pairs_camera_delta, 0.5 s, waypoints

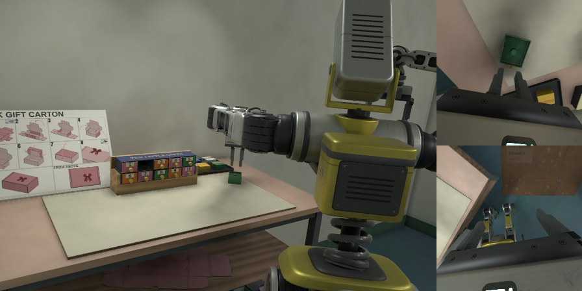R 546 -78 1161, -9 97 23, 99 10 -5, 110. L 76 74 1490, -8 97 23, -100 -9 2, 25. Base. Camera 490, 9 -97 -23

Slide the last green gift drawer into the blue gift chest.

R: position x=-1 y=+0 z=+0 | L: position x=-4 y=+48 z=+16 rotation rx=-0.1 ry=+0.6 rz=+0.5 | base forward=+0 left=+0 turn_left=+0.0
